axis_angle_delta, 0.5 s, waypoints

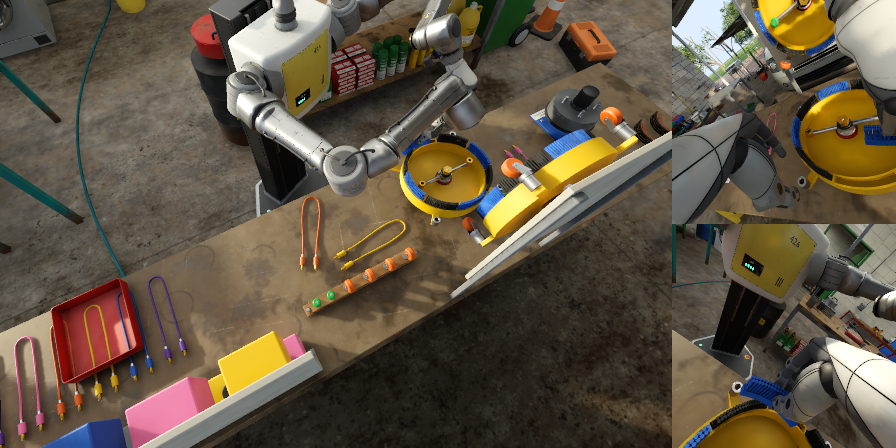R 519 61 198, -1 1 -100, -91 42 1, 5, tips 16 38 134, 26 58 135, 6 59 135, -11 47 60. L 551 230 220, 0 0 -100, -100 -2 0, 29, tips 13 -20 134, 16 -82 135, 7 -47 80, -11 -43 71. Base. Camera 738 -670 1024, -26 35 -90, 80 60 0

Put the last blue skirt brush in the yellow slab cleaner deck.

right position: 0.0 8.1 -2.4; rotation: 0.99 0.12 -0.06 1.1; gripper: 0.0; thumb: -0.6 1.9 -0.7; index: -0.2 -0.9 -0.4; middle: -0.1 -0.8 -0.4; ring: 0.0 -0.1 0.0
left position: -0.7 1.2 -0.8; rotation: -0.09 0.89 -0.45 0.3; thumb: 0.0 0.1 0.0; middle: 0.0 0.0 0.0; ring: 0.0 0.0 0.0
base: 0.0 0.0 0.0
